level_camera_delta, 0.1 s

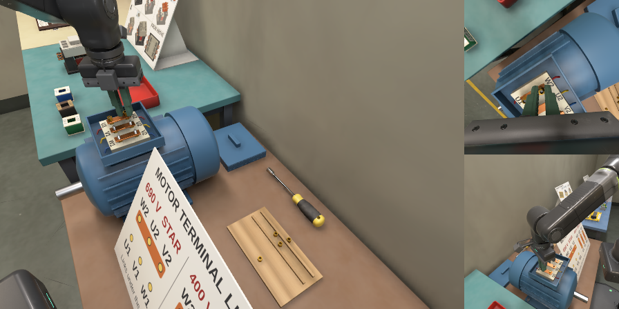R -244 372 525, 0 100 0, 100 0 5, 10. Base. Camera 629, 1 70 71, 100 -1 0

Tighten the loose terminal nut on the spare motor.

R500500500500500500514 B500500500
